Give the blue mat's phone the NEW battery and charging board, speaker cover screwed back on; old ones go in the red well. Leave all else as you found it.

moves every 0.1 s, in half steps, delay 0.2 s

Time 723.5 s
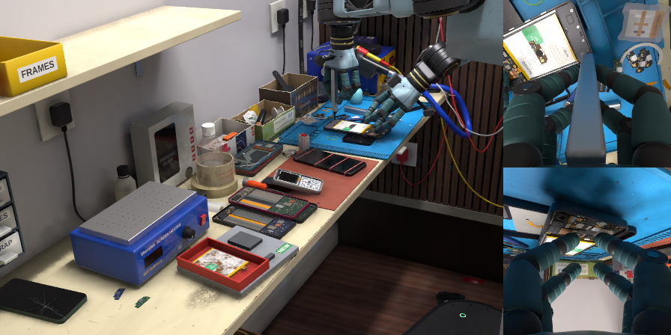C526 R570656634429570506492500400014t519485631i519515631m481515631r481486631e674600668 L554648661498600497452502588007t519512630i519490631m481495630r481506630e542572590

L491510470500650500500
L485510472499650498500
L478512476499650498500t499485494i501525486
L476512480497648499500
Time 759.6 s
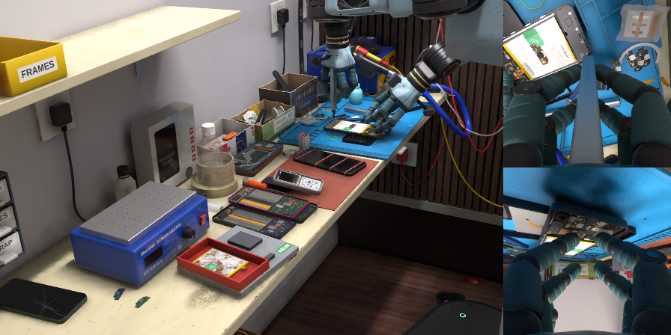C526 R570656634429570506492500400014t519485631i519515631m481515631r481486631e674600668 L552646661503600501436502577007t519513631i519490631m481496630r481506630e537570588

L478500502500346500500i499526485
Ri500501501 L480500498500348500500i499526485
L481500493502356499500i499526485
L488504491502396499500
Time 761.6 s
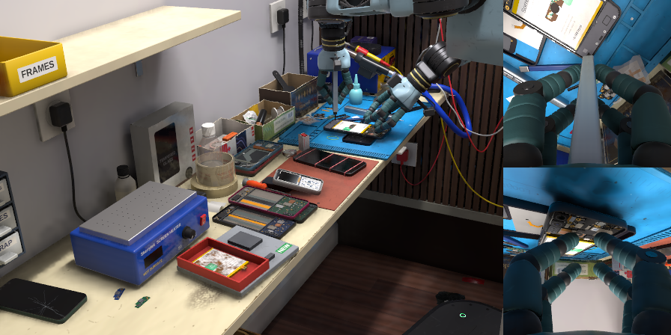C526 R570656634429570506492500400014t519485631i519515631m481515631r481486631e674600668 L550648662502600503401502512007t520513631i519490631m481496630r481506630e538570588

L512512481502650499500
L509512480500650500500
Rt501500501 L505512478500650500500
L500512477500650500500
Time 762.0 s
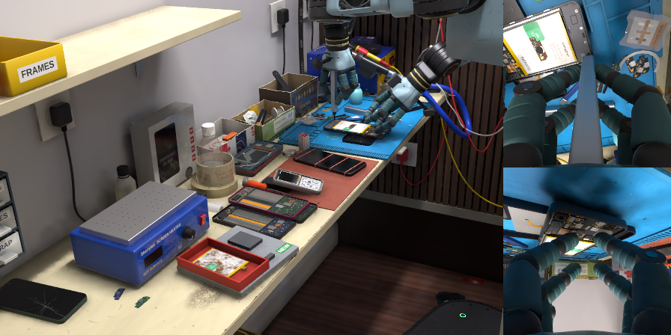C526 R570656634429570505492500400014t519484631i519514631m481515631r481486631e674600668 L553648660504600500443502582007t520513631i519490631m481496630r481506630e538570588

Ri500502501 L495510477499650498500
L489510478499650498500
L486510481499650498500
Ri500502501 L482510485499650498500
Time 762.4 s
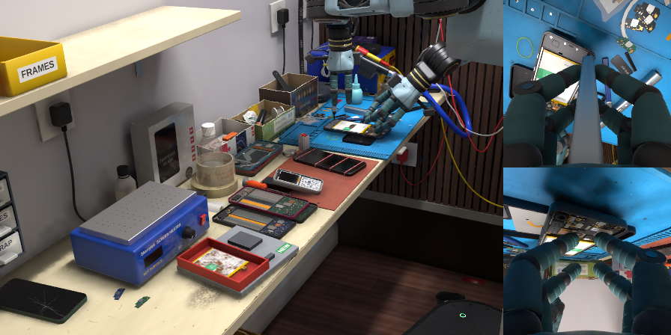C526 R570656634429570506492500400014t519485631i519515631m481515631r481486631e674600668 L553648656502600497524502597007t519513631i519490631m481496630r481506630e537570587

L478510487499650498500
L477510493499650498500
Rt501500500 L477510497497650499500
L478510502498650501500
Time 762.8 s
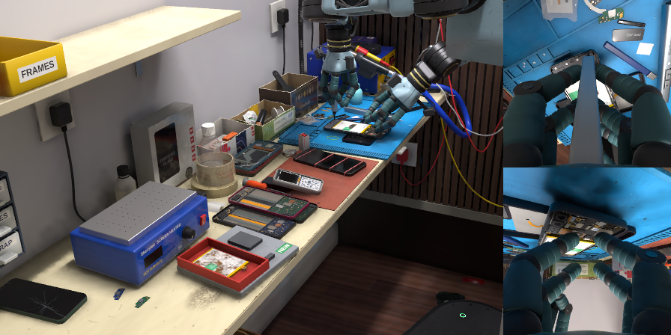C526 R570656634429570506492500400014t519485631i519515631m481515631r481486631e674600668 L550648654499600496589502546007t519513631i519490631m481496630r481506630e535569586

L478510506498650501500
L480510510498650501500
L482510516497650499500
L487510517498650501500
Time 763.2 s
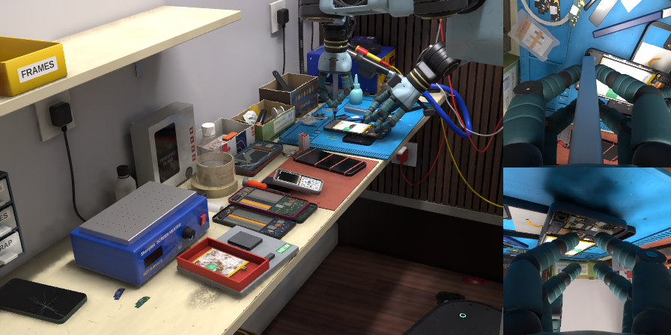C526 R570656634429570506492500400014t519485631i519515631m481515631r481486631e674600668 L546648654496600498593503464007t519513631i519490631m481496630r481506630e533569585

L490510518498646501500
L494510513500626500500
L497510511498600501500
L499502505498562501500
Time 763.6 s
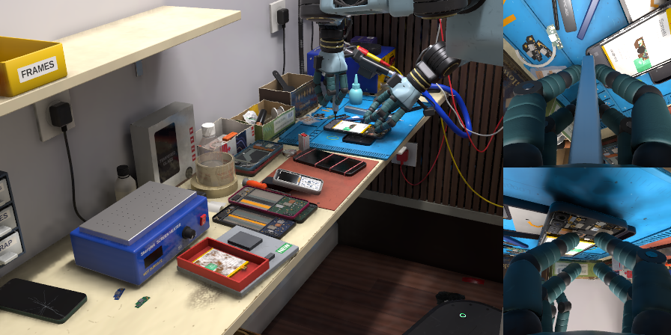C526 R570656634429570506492500400014t519485631i519515631m481515631r481486631e674600668 L544648658496600501535503406007t519513631i519490631m481496630r481506630e534569586

L498496501498528501500t499485494i501526485
L500492496498488501500i501526485
L500490488500454500500i502526485
L501492483500412500500i502526485
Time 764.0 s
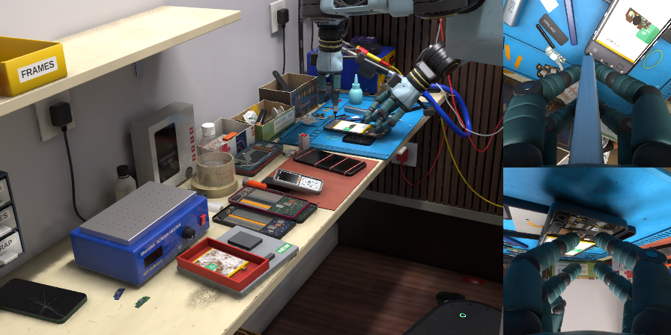C526 R570656634429570505492500400014t519485631i519515631m481515631r481486631e674600668 L544648660496600503493502400007t519513631i519490631m481496630r481506630e534569586

L504496479500380500500i502526485
L508500479500358500500i502526485e499492503
L512500481500350500500i502526485
Ri500501500 L517500485500346500500i502526485
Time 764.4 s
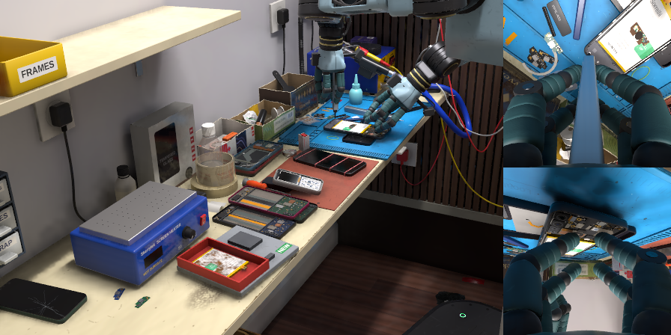C526 R570656634429570505492500400014t519485631i519515631m481515631r481486631e674600668 L544646657496600501532502405007t519513631i519490631m481496630r481506630e533568585

L521498488500346500500i502526485
L521500492500346500500i502526485
Rt500499500 L521500496500348500500i502526485
L520500502500348500500i502526485
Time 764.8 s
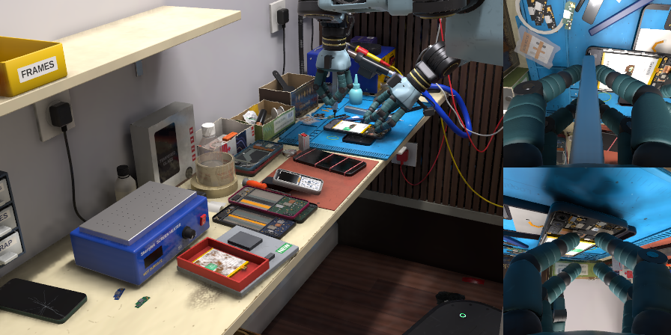C526 R570656634429570506492500400014t519485631i519516631m481515631r481486631e674600668 L546646654496600497593502464007t519513631i519490631m481496630r481506630e533567585

L520500506500348500500i502526485
Ri500501501 L519500512501346502500i502526485
Rt501499501 L517502516501346502500i502526485
Ri500501502 L512502516503346501500i502526485
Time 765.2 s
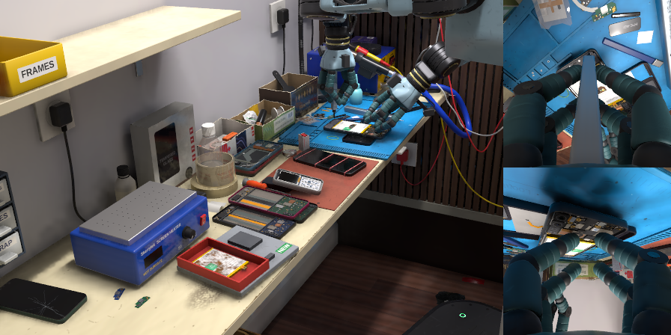C526 R570657634429570505492500400014t518485631i519515630m481515631r481486631e674600668 L550646654500600495588502548007t519513631i519490631m481496630r481506630e534568586

L506500517502348499500i502526485
L503500520502348499500i502526485
L497500523500348500500i502526485
L492500521500346500500i502526485
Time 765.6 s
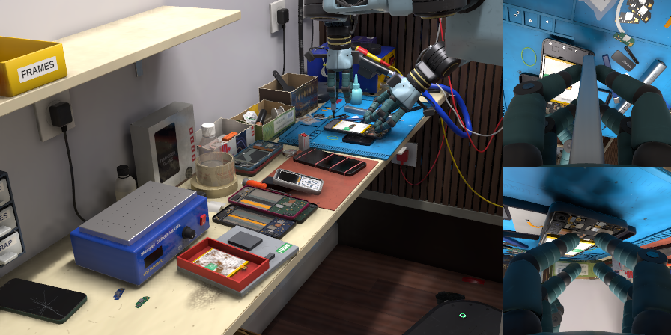C526 R570656634429570505492500400014t518485631i519515631m481515631r481486631e674600668 L553647657503600497518502598007t519513631i519490631m481496630r481506630e536569587

L488498519500346500500i502526485
L485498514502346499500i502526485
Rt501500501 L481498511501346502500i502525485
L478500506501348502500i502525485
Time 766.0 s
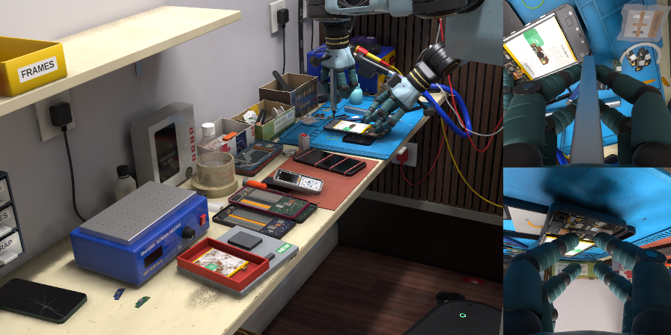C526 R570656634429570505492500400014t518485631i519515631m481515631r481486631e674600668 L552647661504600501436502577007t519513631i519490631m481496630r481506630e538569588

L476500503500348500500i502525485
L476500496502348499500i502526485
Rt501499500 L479500492502354499500i502526485
L486504492502396499500i502525486
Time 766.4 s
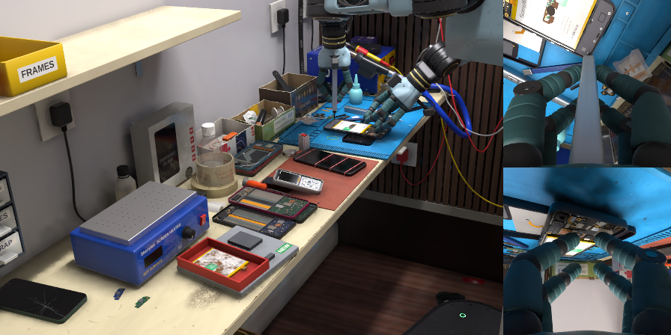C526 R570656634429570505492500400014t518485631i519515631m481515631r481486631e674600668 L549646663501600504400501500007t519513631i519490631m481496630r481506630e537569588

L491508494502442499500i502525486e497496499
L497514495i502525486
L498514497i502525485
L501512497i502525486
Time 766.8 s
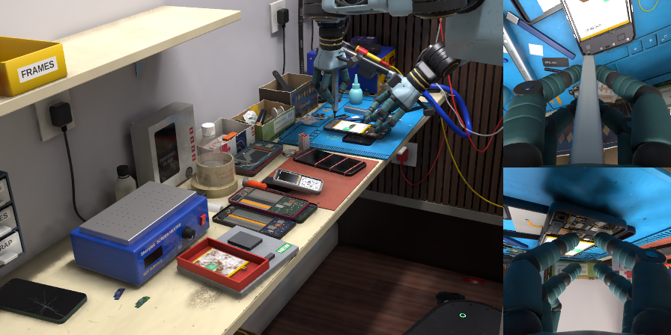C526 R570656634429570505492500400014t518485631i519515631m481515631r481486631e674600668 L546647662499600505421502439007t519513631i519490631m481496630r481506630e536568587

Li502525486
Ri500502501 L499512498i502525486
Li502525486
Li502525486
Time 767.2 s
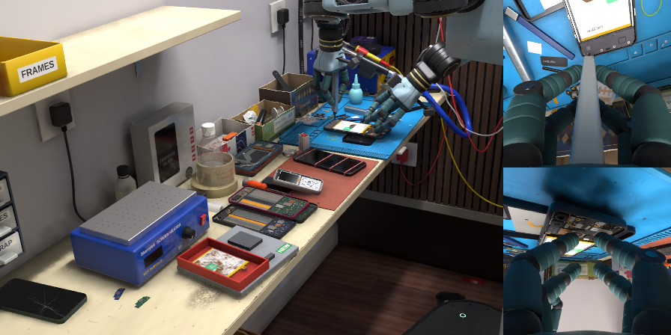C526 R570656634429570505492500400014t518485631i519514631m481515631r481486631e674600668 L546648662499600505423502436007t519513631i519490631m481496630r481506630e536568587

Rt502500500 Lt500484493i502525486
L502512499500514500500i502525486
Ri500503501 L504510500500536500500i502525486
L509510504500570500500i502525486
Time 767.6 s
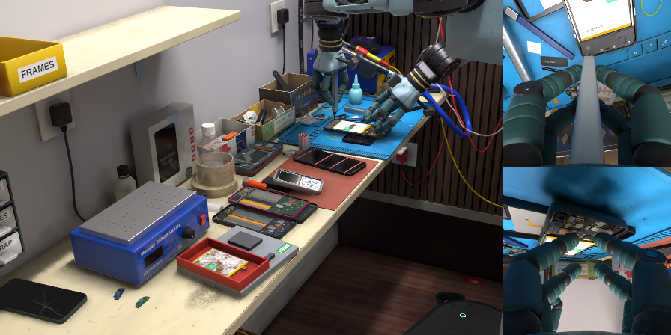C526 R570656634429570505492500400014t519485631i519515631m481515631r481486631e674600668 L546648662499600505423502437007t519513631i519490631m481496630r481506630e536568587

L514510503500604500500i502525486
L520510502501630502500i502525486
L521510499501644502500i502525486
L521510496501648502500i502525486
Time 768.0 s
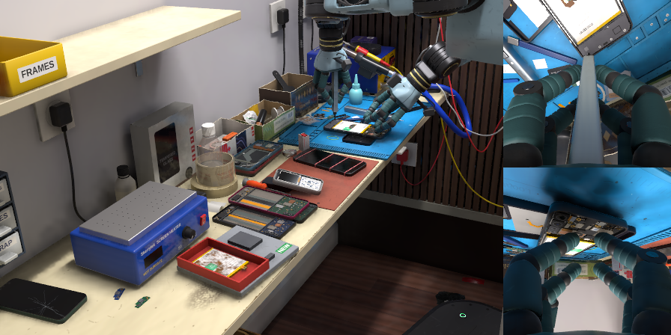C526 R570656634429570505492500400014t519485631i519515631m481515631r481486631e674600668 L548648663502600504404503472007t519513631i519490631m481496630r481506630e537569588

L519510493500650500500i502525486
L517510490500650500500i502525486
L512510486500650500500i502525486
L510510482502650499500i502525486
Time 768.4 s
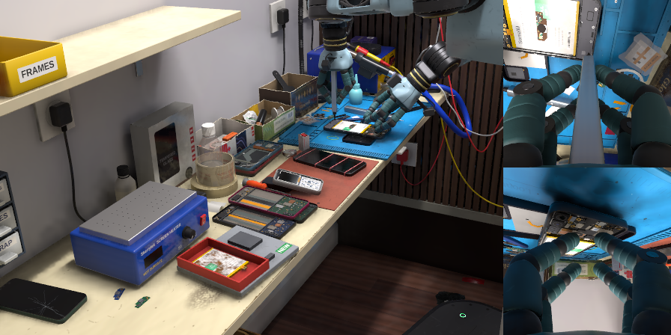C526 R570656634429570505493500400014t519485631i519515631m481515631r481486631e674600668 L552648662504600501415503552007t519513631i519490631m481496630r481506630e538570589

L506510480502650499500i502525486
L503510477502650499500i502526486
L498510478500650500500i502526486
L492510479500650500500i502526486
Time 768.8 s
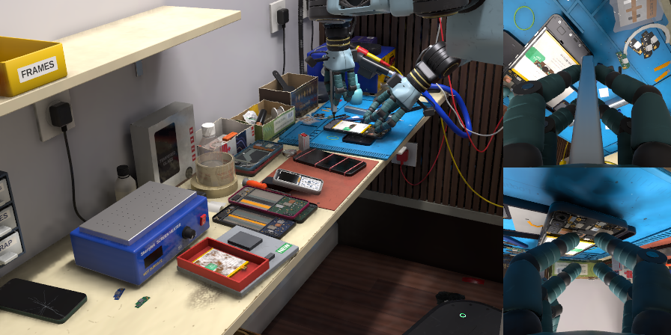C526 R570656634429570506492500400014t519485631i519515631m481515631r481486631e674600668 L553648658504600498482503598007t519512631i519489631m481496630r481506630e538570589

L487510482499650498500t500485494i502526485
L484510486499650498500i502526485
L481510488499650498500i502526485
L479510492500650500500i502526485
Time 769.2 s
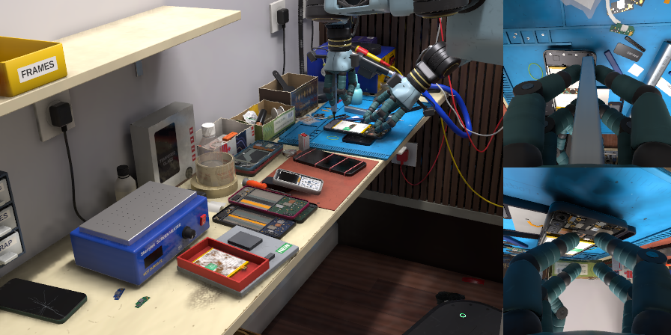C526 R570656634429570506492500400014t519485631i519515631m481515631r481486631e674600668 L552648655501600496562503579007t518512631i519489631m481496630r481506630e537569587

L478510495500652500500i502526485
L478510499500650500500t500485493i502526485
L479510504498650501500i502526486
L479510508498650501500i502526486
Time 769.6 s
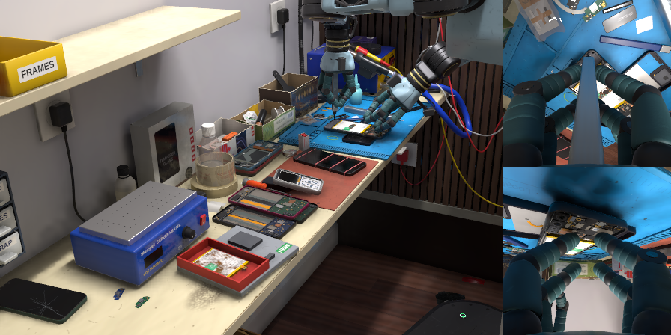C526 R570656634429570506492500400014t519485631i519515631m481515631r481486631e674600668 L548648654497600496600503506007t518513631i519490631m481496630r481506630e535569586

Rt501500501 L481510511498650501500i502526486
L483510515497650499500i502526486
L487510517498650501500i502526486
L492510517498638501500i502525486
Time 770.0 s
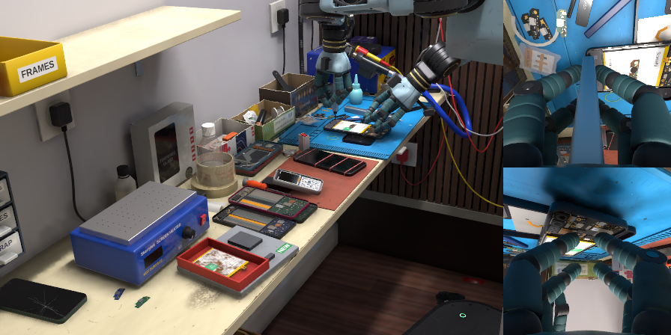C526 R570656634429570506492500400014t519485631i519515631m481515631r481486631e674600668 L545648656495600500570503429007t518513631i519490631m481496630r481506630e534568585

L495510515498616501500i502526485
L498506508498582501500i502526485
L499500503i502526485
Rt501499500i500501501 L500494496501508502500i502526485
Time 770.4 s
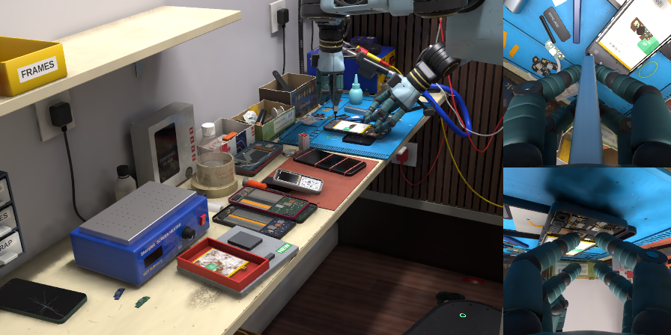C526 R570656634429570506492500400014t519486631i519516631m481515631r481486631e674600668 L544648659496600502504503400007t519513631i519490631m481496630r481506630e534569586

Rt501498500 L498492492500470500500i502526485
L500492488500432500500i502526485
L502494485500394500500i502526485
L507496481500368500500i502526485
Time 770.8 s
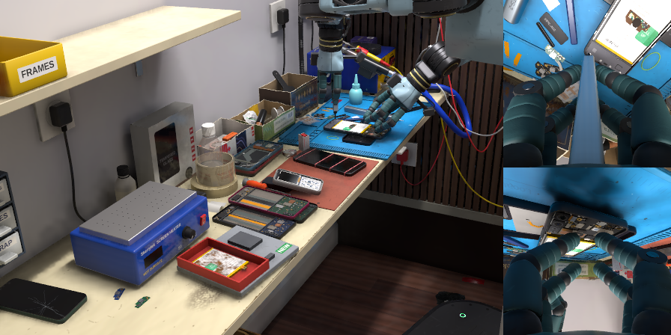C526 R570656634429570505492500400014t519485631i519515631m481515631r481486631e674600668 L544647659496600503502503400007t518513631i519490631m481496630r481506630e534568585

L512498481500352500500i502526485
Rt501499501 L516498483500348500500i502526485e504494507
L519500486500346500500i502526485
L520500490500348500500i502526485
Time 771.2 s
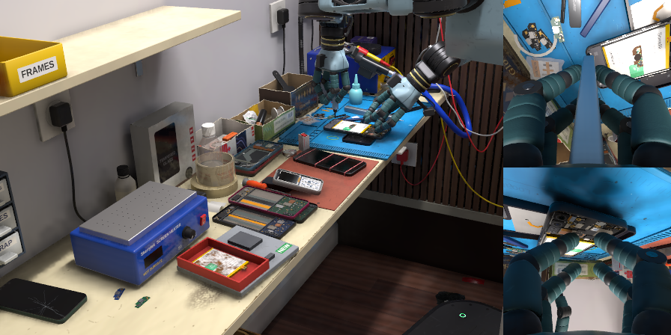C526 R570656634429570505492500400014t519485631i519515631m481515631r481486631e674600668 L545646656495600499569503427007t518513631i519490631m481496630r481506630e533568585

L520500495500346500500i502526485
L521500499500346500500i501526485
L518500503500346500500i501526485
L517500508500348500500i501526485
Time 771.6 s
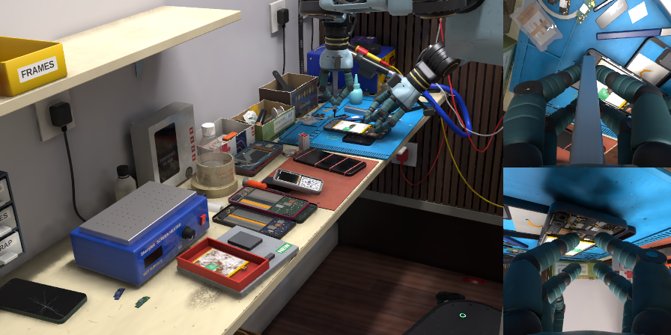C526 R570656634429570505492500400014t519485631i519515631m481515631r481486631e674600668 L548646654498600496600503507007t518513631i519490631m481496630r481506630e534567586

L516500511502348499500i501526485
L514500515502348499500i501526485
L509500518500346500500i501526485
L505500520500346500500i501526485
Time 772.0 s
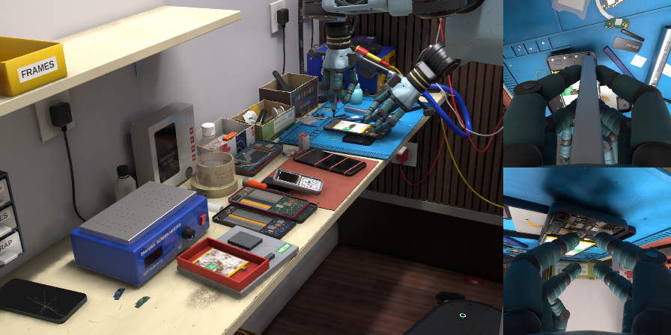C526 R570656634429570505492500400014t519485631i519515631m481515631r481486631e674600668 L552646655502600496559502581007t518513631i519490631m481496630r481506630e536568587

L501502521500346500500i501526485
L497502518501348502500i501526485
L490502518500348500500i501526485
L486500516500348500500i501526485
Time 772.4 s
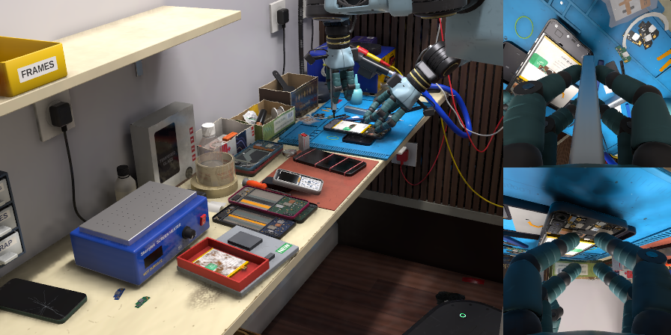C526 R570656634429570505492500400014t519485631i519515631m481515631r481486631e674600668 L553647659504600499475502597007t518513631i519490631m481496630r481506630e537569588

L481498511502346499500i501526485
L479498508503346501500i501526485
L477498505503346501500i501526485
L478498502500348500500i501526485
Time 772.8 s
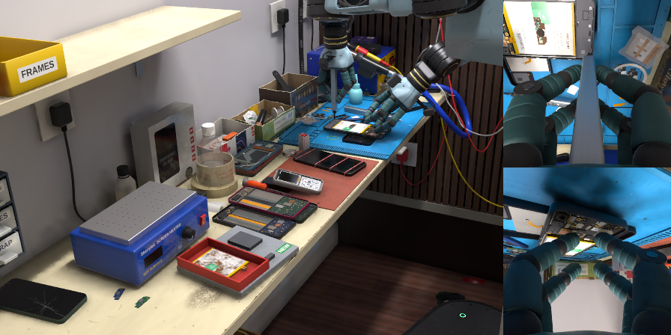C526 R570656634429570505492500400014t519485631i519515631m481515631r481486631e674600668 L551647662504600503409502542007t518513631i519490631m481496630r481506630e538569588

L477498497499348498500i501526485e497488499
L482502494499374498500i501526485
L489506493500420500500i501526485
L495510496500462500500i501526485
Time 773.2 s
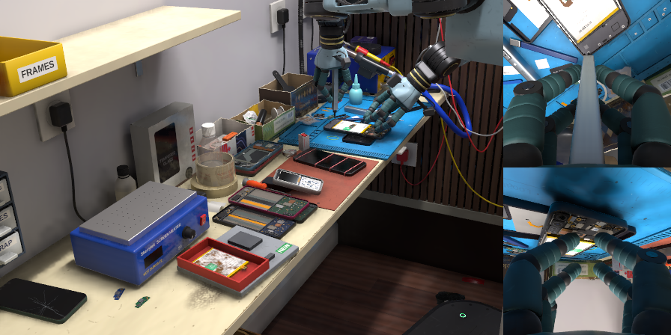C526 R570656634429570505492500400014t519485631i519515631m481515631r481486631e674600668 L547646663500600505409502458007t518513631i519490631m481496630r481506630e536568588

L498514497i501526485
L499512498
Rt501498500 Li501526485
Li501526485
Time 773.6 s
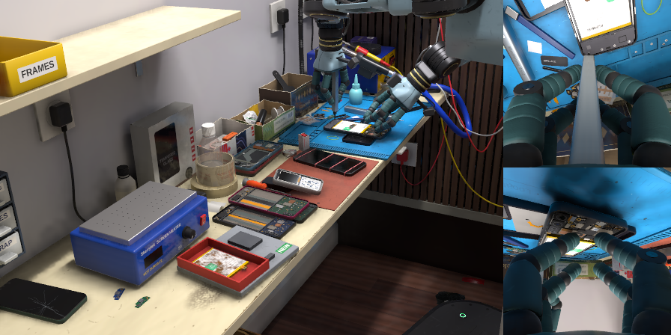C526 R570656634429570506492500400014t519485631i519515631m481515631r481486631e674600668 L546648662499600504423502436007t518513631i519490631m481496630r481506630e536568588

L500510500
Rt501499501
hold
L500510500500506500500
L503510501500524500500
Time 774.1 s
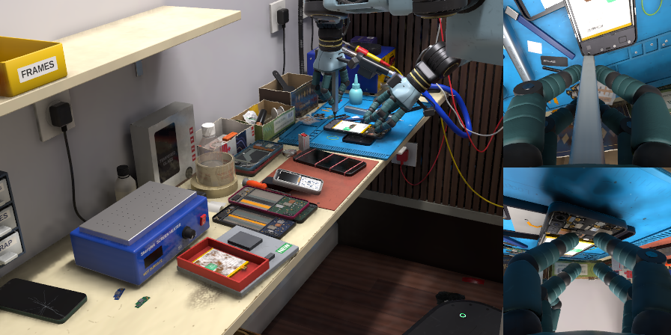C526 R570656634429570505492500400014t519484631i519514631m481515631r481486631e674600668 L546648662499600504423502436007t518513631i519490631m481496630r481506630e537568588

Ri500502502 L507510500500550500500
L513510502500588500500
L517508501501618502500
Ri500503501 L519508500501638502500
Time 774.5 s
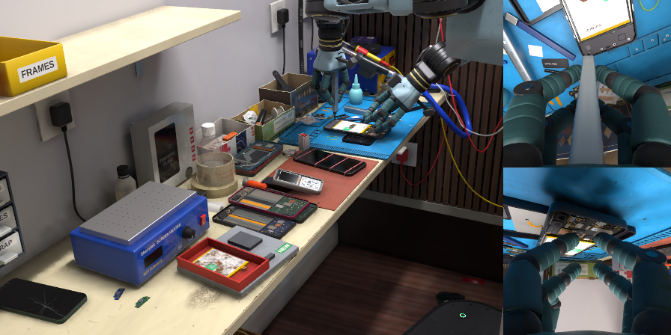C526 R570656634429570506492500400014t519485631i519515631m481515631r481486631e674600668 L547648663500600504417502445007t518513631i519490631m481496630r481506630e537568588

L520510497500646500500
L519510493500650500500
L520510490500650500500
L517510485502650499500
